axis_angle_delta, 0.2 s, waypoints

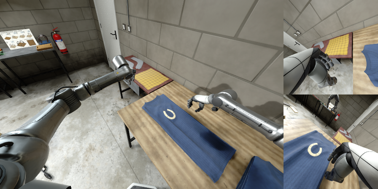R 666 -303 135, 4 3 -100, 66 75 5, 36, tips 14 25 134, 25 77 136, 6 76 135, -11 77 132. L 797 180 241, 0 0 -100, -99 13 0, 36, tips 14 -25 134, 25 -77 135, 6 -77 135, -11 -77 131. Base. Head 7 44. Camera 139 9 741, 72 9 -69, 13 -99 0

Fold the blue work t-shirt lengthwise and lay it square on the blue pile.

right position: -1.5 1.0 -0.1; rotation: 0.42 0.91 0.00 4.8; gripper: 3.6; thumb: 0.0 0.0 0.0; middle: 0.0 0.1 0.0
left position: 0.0 0.0 0.0; gripper: 3.6; thumb: 0.0 0.0 0.0; index: 0.0 0.0 0.0; middle: 0.0 0.0 0.0; ring: 0.0 0.0 0.0
base: 0.0 0.0 0.0
